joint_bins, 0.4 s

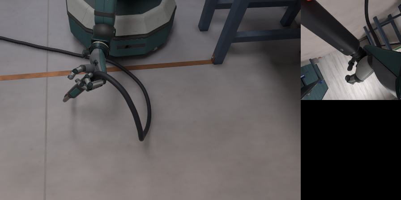R joints 19 44 108 -58 -113, 706 -257 405, 59 -78 18, 78 51 -35, 5, tips 3 17 123, 19 33 103, 6 41 62. Torso joints 21. Base. Camera 1254 -224 1102, -54 20 -81, 22 97 10

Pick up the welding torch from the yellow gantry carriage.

130 123 131 133 123 14 128 128 128 128 128 128 129 127 131 128 128 128 128
